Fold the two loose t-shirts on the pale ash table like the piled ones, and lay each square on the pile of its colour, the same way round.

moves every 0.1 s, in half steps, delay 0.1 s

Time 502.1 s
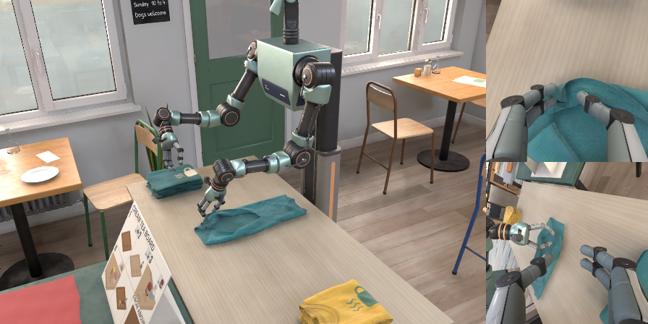C525 R420706687530569434431563535040t500471646i512528647m488528647e476676758 L457740645469591527580509560027t500522645i512478646m488478646e547686662

L496520502502506495500t500502501i500500501m500500501
L496520502502506495500t500501501m500499501
L498516501500504496500m500500501
L498514501500504496500
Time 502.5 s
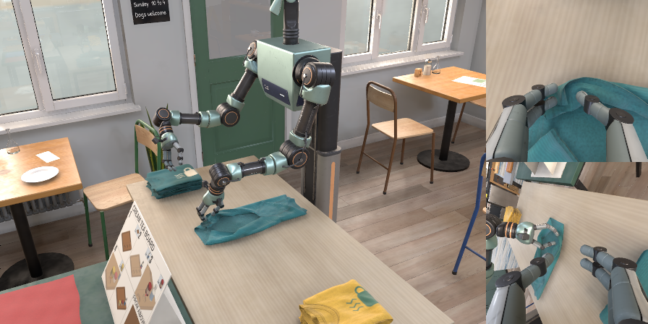C525 R420706687530569434431564535040t500471646i512528647m488528647e476676758 L456744645474592529582506556028t500523646i512478647m488477647e544685660

L498514501
L501514502
L504512503
L503506501t500499500i500502500m500501500
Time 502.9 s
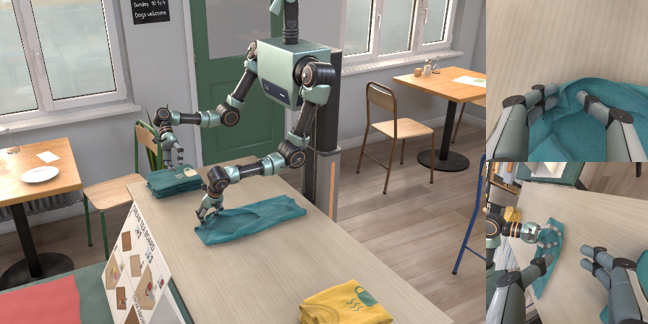C525 R420706687530569434431564535040t500471646i512528647m488528647e476676758 L456747645476593529583504555028t500523646i512478647m488478647e543684660

L500502500498500501500t500495499i500504499m500503499
L499500498497498504500t500491497i500507498m500506498
L500500500497498504500t500487495i500511496m500510497
L499500498497498504500t500485494i500512496m500513496
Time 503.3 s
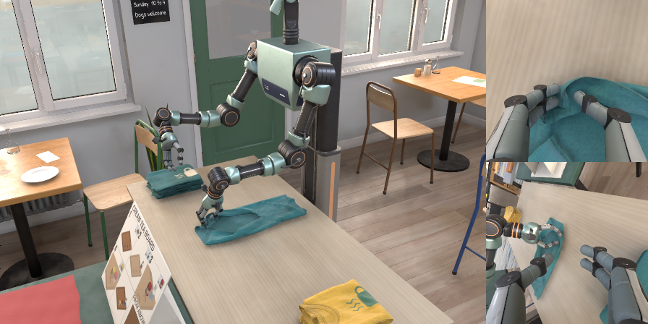C525 R420706687530569434431564535040t500471646i512528647m488528647e476676758 L455748645474592528583506556014t500515643i512484645m488483645e543684660

L497498499497498504500t500487495i500511497m500512497
L499498498497498506500t500490496i500509497m500510497
L499498498t500494499i500506499
L499498498497498504500t500496499m500504499
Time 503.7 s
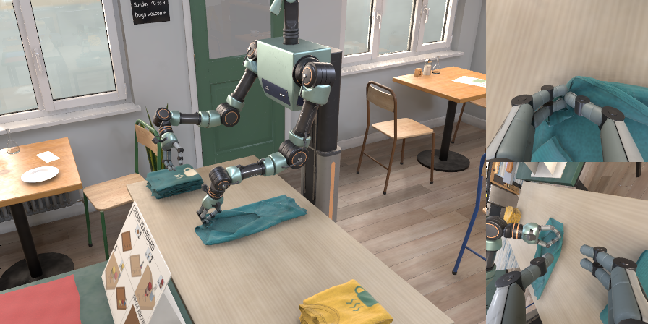C525 R420706687530569434431564535040t500471646i512528647m488528647e476676758 L454748645471592526582510557000t500505640i512493643m488492643e544685661

L499498498497498504500t500497500m500504500
L499500498497498504500t500495499m500505499
L499498498497498504500i500506498
L497498499497498504500t500492496i500508497m500508497
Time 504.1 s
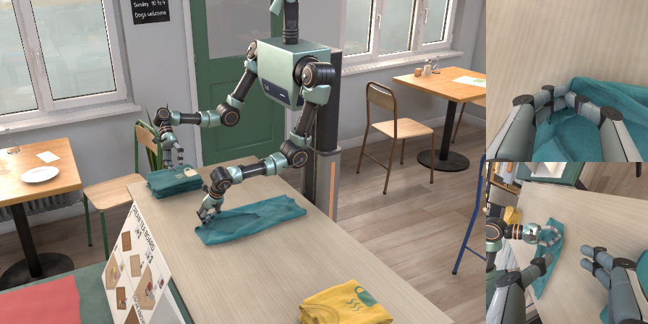C525 R420706687530569434431564535040t500471646i512528647m488528647e476676758 L454748644468592523581513558000t500505641i512493644m488493644e545685662

L497498499498498505500t500491496i500509497
L499498498498498505500t500488495i500511496m500511496
L499498498497498504500t500486493i500513495m500512495
L499498498497498504500t500485492i500513494m500513494
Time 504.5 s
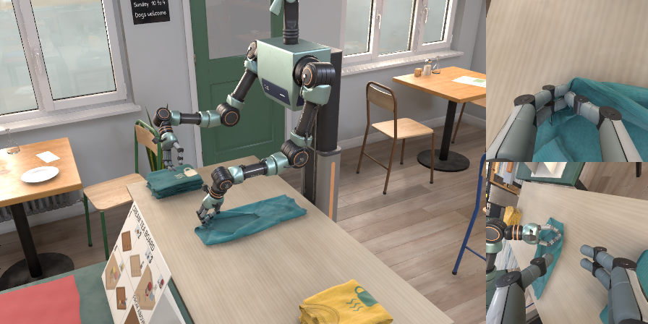C525 R420706687530569434431564535040t500471646i512528647m488528647e476676758 L453748644465591522579516559000t500504642i512494645m488494644e546685663

L496500497t500484491i500514493m500514494
L496500497498500501500i500514493
L496500497
L496500497
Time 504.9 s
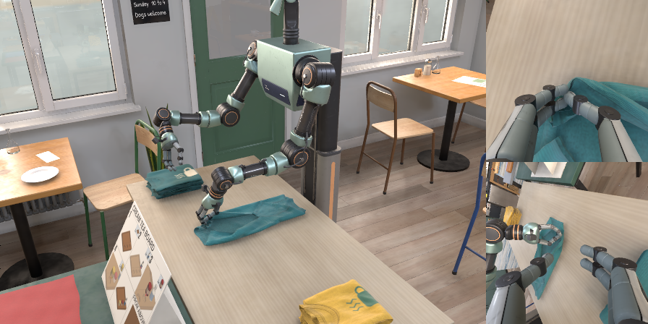C525 R420706687530569434431564535040t500471646i512528647m488528647e476676758 L452748643464591521579518559000t500504642i512494645m488494645e546685663

hold
hold
hold
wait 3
L500492500504504495500
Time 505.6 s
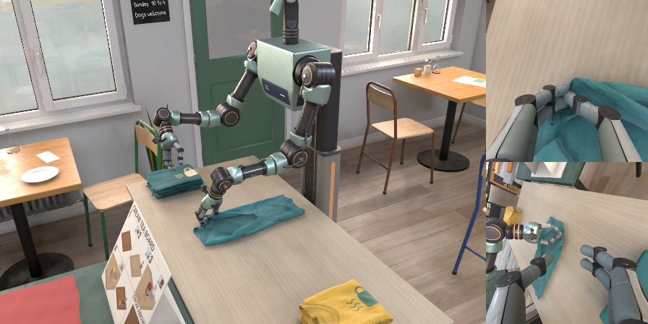C525 R420706687530569434431564535040t500471646i512528647m488528647e476676758 L452748643464591520579518559000t500504642i512494645m488494645e545685662

L498486501509508491500
L496480500511510487500
L496478502513512486500
L495476503514512484500i500515493
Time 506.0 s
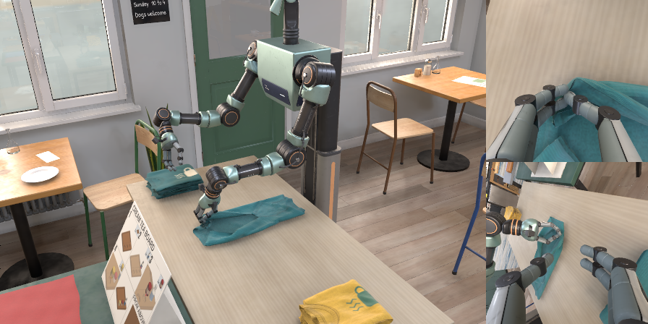C525 R420706687530569434431564535040t500471646i512528647m488528647e476676758 L451745643473592529584507554000t500504642i512494645m488494645e540683658

L496476505516514483500
L495476507511512492500
L496476509508510503500m500514493
L497478511506508506500t500484491
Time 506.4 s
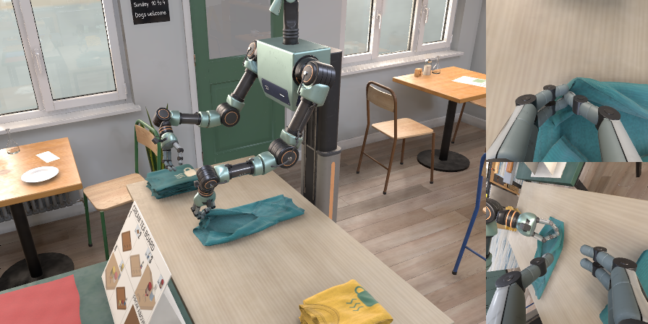C525 R420706687530569434431564535040t500471646i512528647m488528647e476676758 L450741645482590539588498547000t500504642i512495645m488495645e534680654

L497480508506508506500
L496482509506506506500
L497486506503504505500
hold
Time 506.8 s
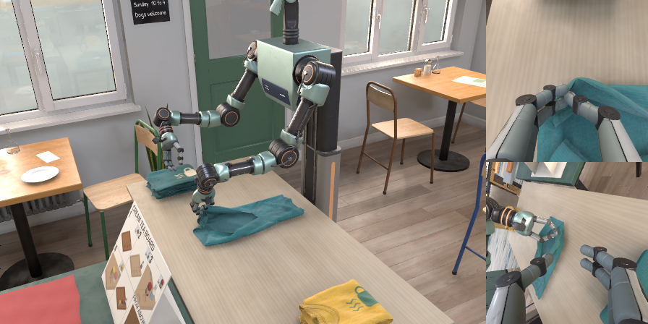C525 R420706687530569434431564535040t500471646i512528647m488528647e476676758 L449737646480588542590500543000t500504642i512495645m488495645e534680653

L502496504500502500500
hold
hold
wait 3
L500496504502502504500
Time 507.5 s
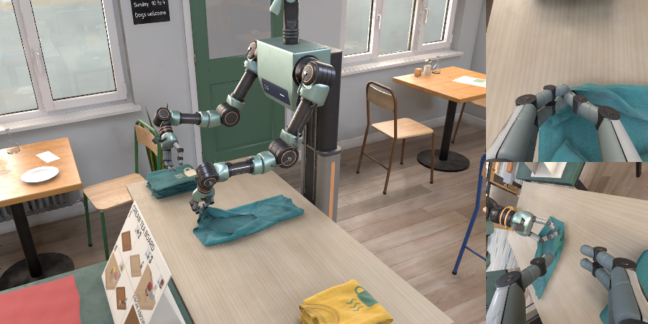C525 R420706687530569434431564535040t500471646i512528647m488528647e476676758 L449737647480588542591500542000t500504642i512495645m488495645e533680654

L496492509503506505500
L493492513504508507500
L491490516505510509500
L490492519505510509500
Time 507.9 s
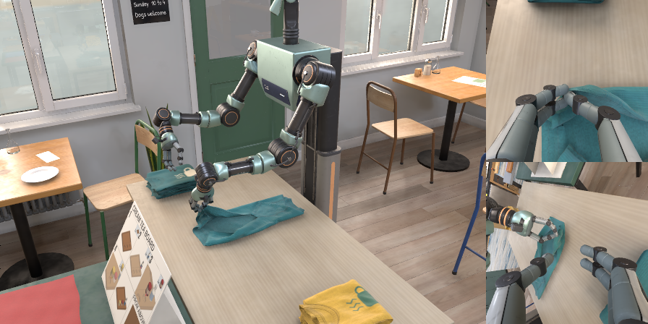C525 R420706687530569434431564535040t500471646i512528647m488528647e476676758 L447736649478586546593503538000t500504642i512495645m488495645e533680654

L490494519503512510500
L490498519506510511500
L491502521507510512500
L492506520507510512500
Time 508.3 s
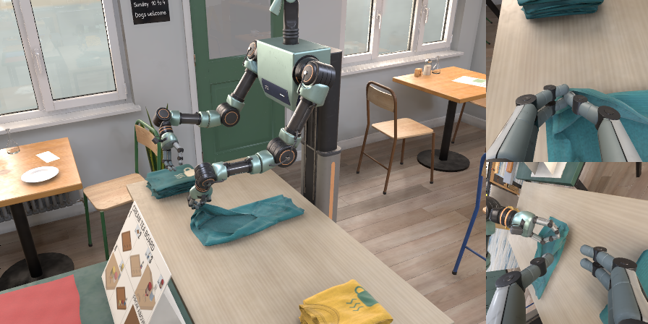C525 R420706687530569434431564535040t500471646i512528647m488528647e476676758 L444736653476583551595509531000t500504642i512495645m488495645e532679654

L494508519507510510500
L495510516507508510500
L495510516506508511500
L496510514505506509500
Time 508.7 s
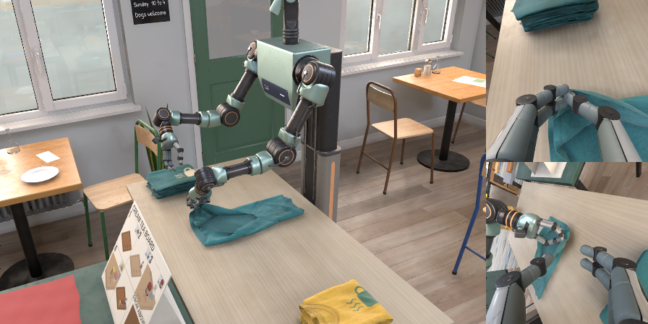C525 R420706687530569434431564535040t500471646i512528647m488528647e476676758 L443738657474579556596514526000t500504642i512495645m488495645e531679654

L497508511504504507500
hold
L501500502501502502500
hold
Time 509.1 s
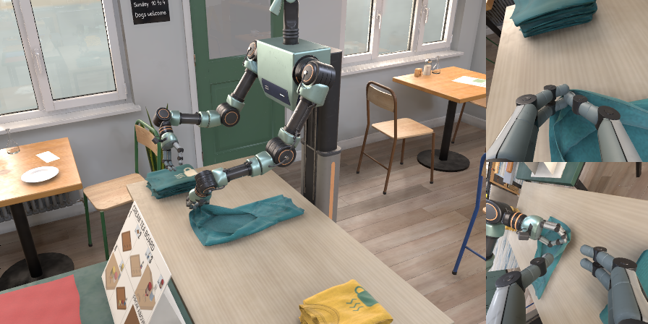C525 R420706687530569434431564535040t500471646i512528647m488528647e476676758 L442739658472577558596517523000t500504642i512495645m488495645e531679654

hold
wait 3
L504494495497500499500
L506490490495502498500
L506486486490504498500
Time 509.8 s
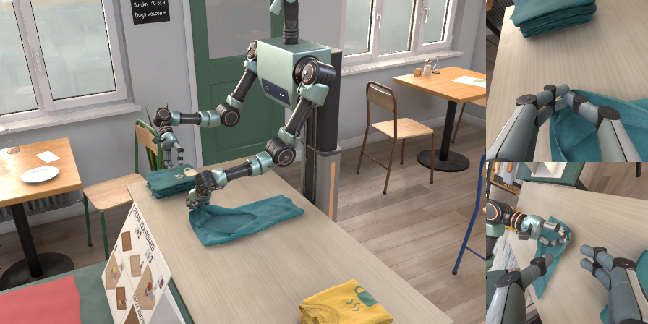C525 R420706687530569434431564535040t500471646i512528647m488528647e476676758 L442739658473577557596517523000t500504642i512495645m488495645e531679654

L505484484490504498500
L507484483490504498500
L507484478487504498500
L508486476487506498500
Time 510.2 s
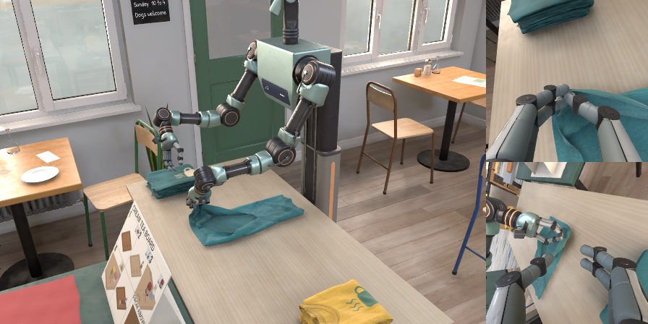C525 R420706687530569434431564535040t500471646i512528647m488528647e476676758 L443736654476582552597517519000t500504642i512495645m488495645e531679654

L507488474486508499500
L510492472486508499500
L509494470486510499500
L508498469486510499500
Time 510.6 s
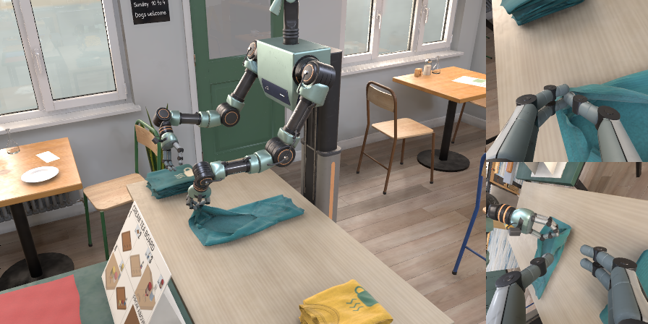C525 R420706687530569434431564535040t500471646i512528647m488528647e476676758 L445734648479587545598517512000t500504642i512495645m488495645e530678653

L508502469484512499500
L508506469485512501500
L509508470487512500500
L510510472486510499500t500484491
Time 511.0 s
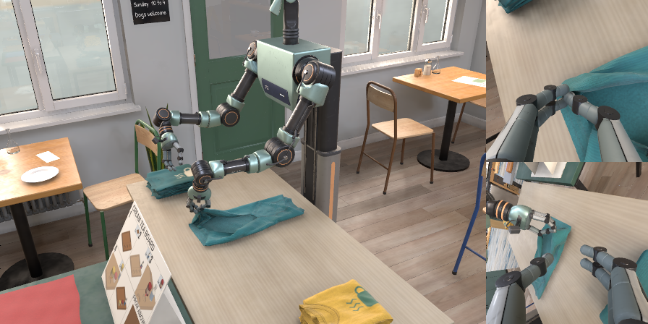C525 R420706687530569434431564535040t500471646i512528647m488528647e476676758 L446736641483591538598518502000t500503642i512495645m488495645e529678651

L509510475486510499500
L507512478488510499500
L508512480488510499500
L509514482490510498500
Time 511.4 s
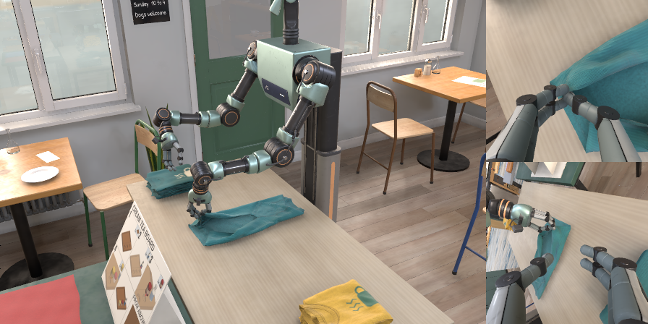C525 R420706687530569434431564535040t500471646i512528647m488528647e476676758 L447738636486594530598517493000t500503642i512495645m488494645e529677650

L508512485490510498500
L506510486491508500500
L506508490493506499500
L505504493
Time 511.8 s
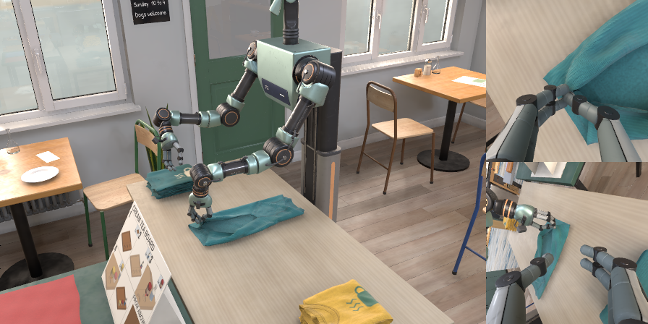C525 R420706687530569434431564535040t500471646i512528647m488528647e476676758 L448741633488596525598516486000t500503642i512495645m488494645e528677650

hold
hold
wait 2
L500502500498502501500
L499506498496504500500
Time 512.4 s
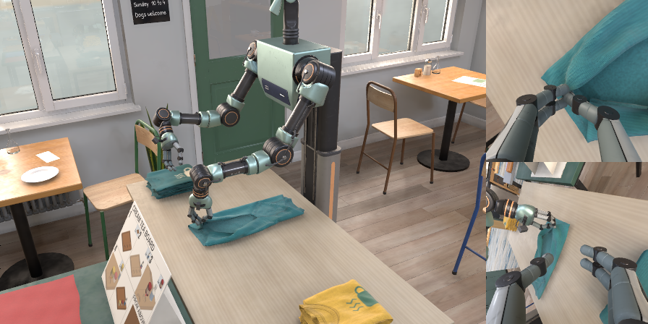C525 R420706687530569434431564535040t500471646i512528647m488528647e476676758 L449742632489597524598515485000t500503642i512495645m488494645e528677649

L497510495495506498500
L496510493495506498500
L496512493495504498500
L498512492496504500500
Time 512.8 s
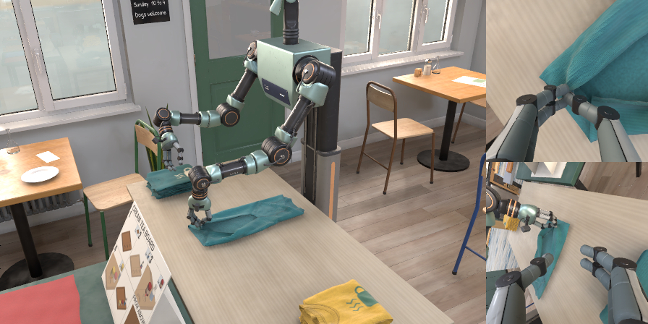C525 R420706687530569434431564535040t500471646i512528647m488528647e476676758 L448744630491597521597513480000t500503642i512495645m488494645e526675649

L496512493
L499514494
L497512495498500501500
L498508496
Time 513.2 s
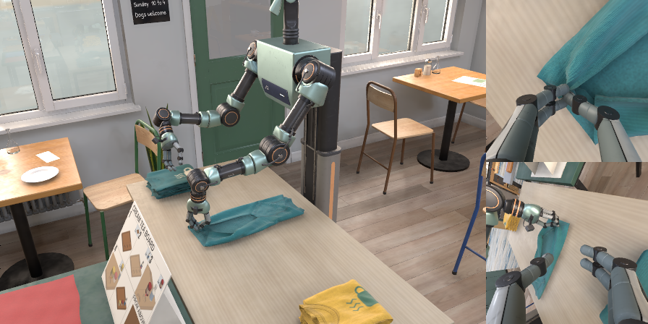C525 R420706687530569434431563535040t500471646i512528647m488528647e476676758 L447748629491598520597513479000t500503642i512495645m488494645e524674648

Lt500490495i500509496m500509496
Lt500502500i500500499m500500499
L503498501t500510503i500493501m500493502
Lt500511504i500492502m500492502
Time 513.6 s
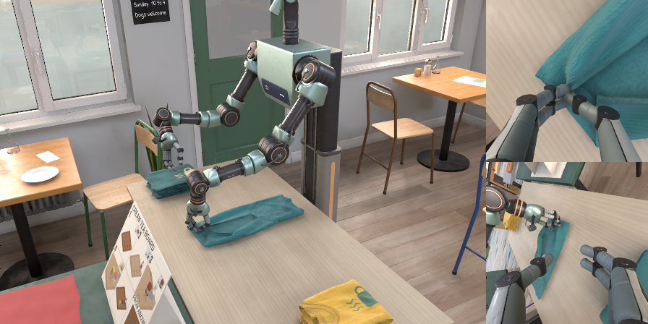C525 R420706687530569434431564535040t500471646i512528647m488528647e476676758 L446748629491598519597513479000t500505642i512494645m488494645e524674648

Lt500511504i500492502m500493502
Lt500507501i500494501m500494501
Lt500505500i500495500m500495500
L502496499m500497500
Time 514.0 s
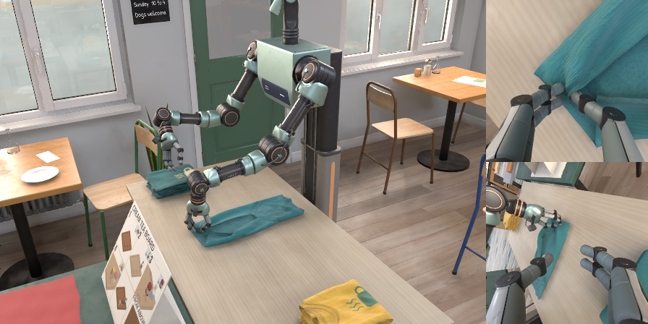C525 R420706687530569434431564535040t500471646i512528647m488528647e476676758 L446749629491598519597513479014t500516646i512486647m488485647e524674648

L502494499t500505500i500494500m500495500
L500492500t500503500i500496500
L502484499t500505500i500494500m500494500
L505476497500498500500
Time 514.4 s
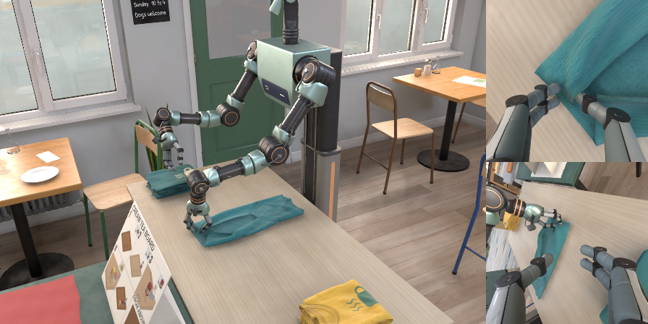C525 R420706687530569434431564535040t500471646i512528647m488528647e476676758 L446748628491598519597513479023t500521646i512481647m488481647e524674648

L507476496500492500500t500503500
L506480499499486498500
L508478498501480497500
L508476498501478497500
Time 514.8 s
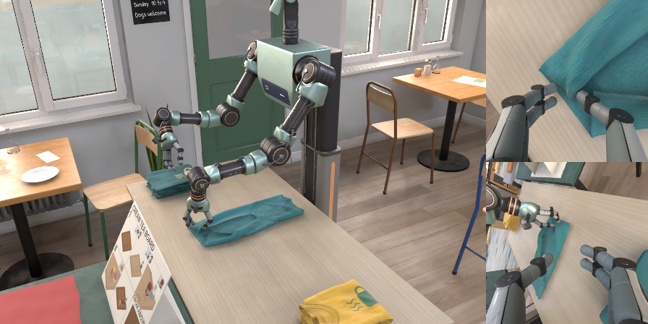C525 R420706687530569434431564535040t500471646i512528647m488528647e476676758 L447744628490598518598513484029t500524646i512477647m488477647e525675648

L510476497499474498500
L510476497499472498500
L514478497500470496500
L514478497500466496500
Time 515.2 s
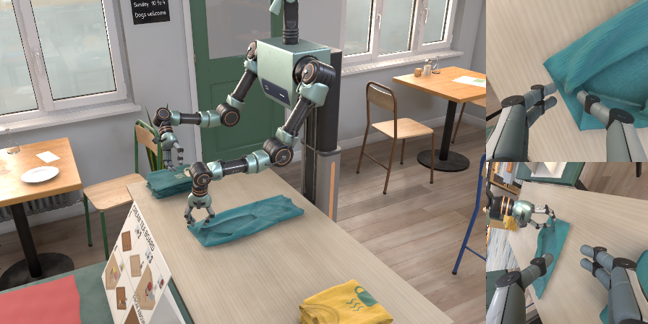C525 R420706687530569434431564535040t500471646i512528647m488528647e476676758 L449739627489598516599511505030t500524646i512477647m488477647e529677650

L515484499498464496500
L513490500498464496500
L513494500500462496500
L513494500500462496500
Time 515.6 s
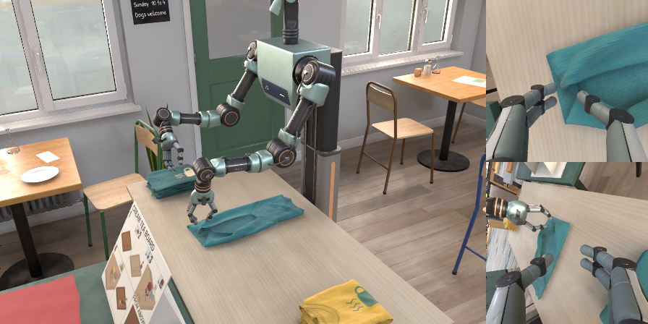C525 R420706687530569434431564535040t500471646i512528647m488528647e476676758 L451736626488598512596508526030t500524646i512477647m488477647e531679651

L513496500499462498500
L513496500499462498500
L516498501500462496500
L513496500500464496500
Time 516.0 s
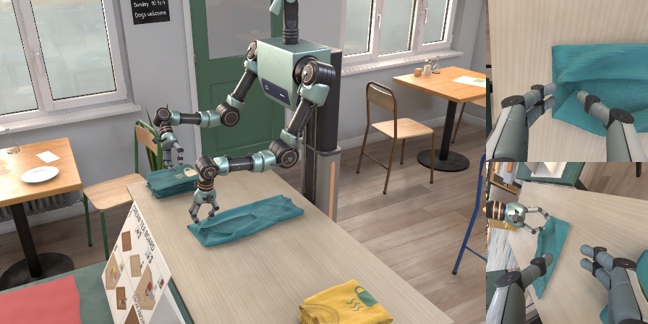C525 R420706687530569434431564535040t500471646i512528647m488528647e476676758 L454736626487599508583506555030t500524646i512477647m488477647e534681654

L515500499498464496500
L515500499498464496500
L516500501498464496500
L513500500498468496500
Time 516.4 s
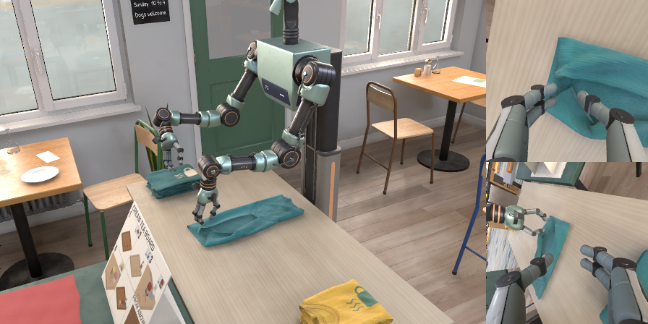C525 R420706687530569434431564535040t500471646i512528647m488528647e476676758 L457736626489599505567504574030t500524646i512477647m488477647e536682656

L513502500501470497500
L513502500501470497500
L515500499499470498500
L513500500499472498500
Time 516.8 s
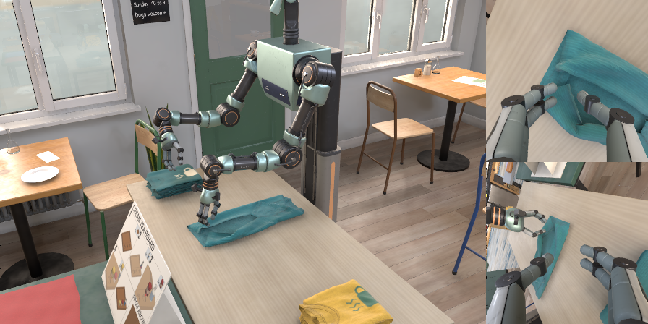C525 R420706687530569434431564535040t500471646i512528647m488528647e476676758 L459736625490599502551503586030t500524646i512477647m488477647e538682656

L512500501499476498500
L512500501498478496500
L512500501499480498500
L509500500501480497500
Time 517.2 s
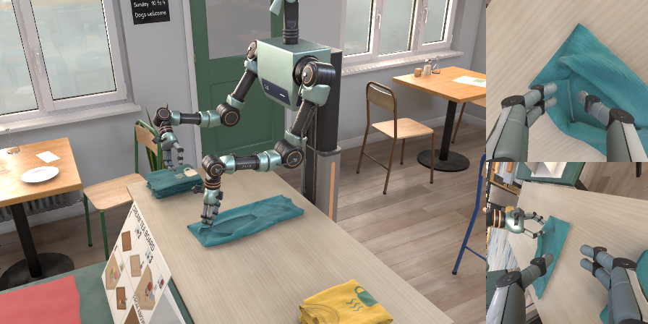C525 R420706687530569434431564535040t500471646i512528647m488528647e476676758 L461737625492600499532503595030t500524646i512477647m488477647e539683658

hold
L503498501500496500500
hold
hold
